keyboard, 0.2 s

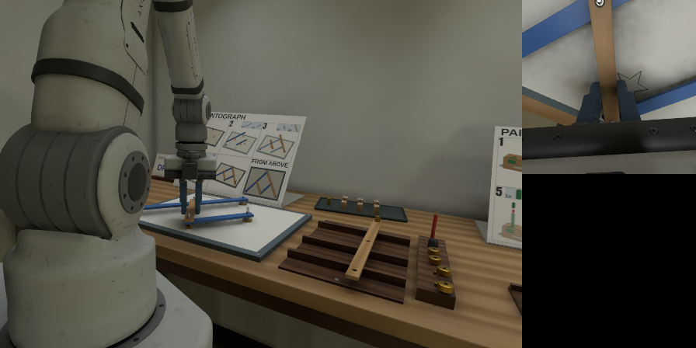R -150 217 688, 0 100 0, 99 0 13, 19. Camera 1038, 1 18 98, 100 -5 0

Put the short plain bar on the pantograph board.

> z19
